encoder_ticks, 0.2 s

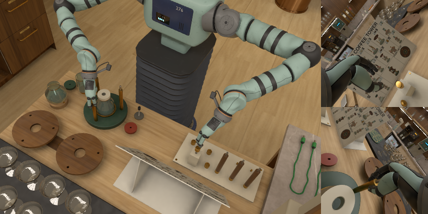R joints 56 56 -68 111 60 -61 61, 471 -131 151, -1 0 -100, 86 52 -1, 8, tips 9 29 103, 21 47 105, 4 52 105. L joints 37 98 -51 123 73 -44 54, 421 357 230, 0 0 -100, -98 21 0, 30, tips 10 -18 104, 17 -61 106, 3 -61 105. Torso joints 311. Base. Camera 1005 438 1115, -56 -26 -79, -51 85 8
2681,2683,1272,3307,2730,1359,2746,8,9,29,103,21,47,105,4,52,105,2471,3162,1463,3451,2881,1551,2657,30,10,-18,104,17,-61,106,3,-61,105,311,0,0,2048

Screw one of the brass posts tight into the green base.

2651,2615,1303,3337,2664,1082,3144,0,17,57,89,16,29,96,4,39,100,2471,3161,1463,3450,2882,1551,2657,30,10,-18,104,17,-61,106,4,-61,106,311,0,0,2048
